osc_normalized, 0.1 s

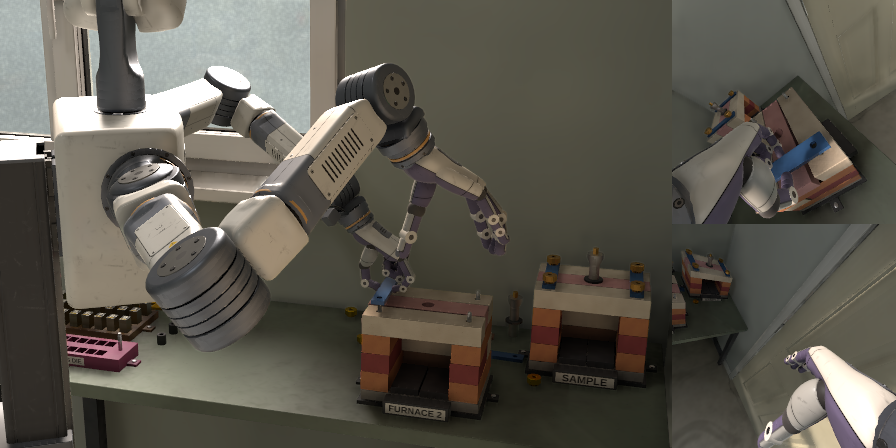R 420 -381 491, 0 0 -100, 100 0 0, 96, tips 15 -12 123, 21 106 124, 4 106 125, -13 107 122, -28 104 102. L 538 201 195, 1 -1 -100, -86 51 -1, 12, tips 17 -28 107, 18 -64 108, 6 -45 62, -10 -42 56, -22 -41 51. Base. Camera -41 -1502 896, 26 92 -30, 96 -27 0

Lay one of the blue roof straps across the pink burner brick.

[0.000, 0.000, 0.000, 0.000, 0.000, 0.000, -1.00, 0.000, 0.000, 0.000, 0.000, 0.000, 0.000, 0.000, 0.000, 0.000, 0.000, 0.000, 0.000, 0.000, 0.000, 0.000, 0.000, 0.001, -0.007, 0.000, 0.000, 0.000, 1.00, 0.000, 0.000, 0.000, 0.000, 0.000, 0.000, 0.000, 0.000, 0.000, 0.000, 0.000, 0.000, 0.000, 0.000, 0.000, 0.000, 0.000, 0.000]
